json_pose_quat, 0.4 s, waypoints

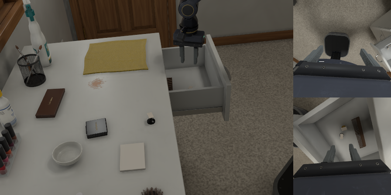R 212 -623 756, 0 -1 -100, 40 -92 1, 40. L 371 -71 1051, 0 0 -100, 0 -100 0, 110. Camera 1157 100 1473, -55 -58 -60, -67 73 -9
{"right": {"position": [0.212, -0.623, 0.756], "rotation": [0.004, 0.979, 0.203, 0.001], "gripper": 0.040}, "left": {"position": [0.371, -0.071, 1.051], "rotation": [0.001, -1.000, 0.000, 0.001], "gripper": 0.110}}

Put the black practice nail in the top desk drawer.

{"right": {"position": [0.265, -0.604, 0.830], "rotation": [0.003, 0.962, 0.274, 0.001], "gripper": 0.050}, "left": {"rotation": [0.000, -1.000, 0.000, 0.000]}}
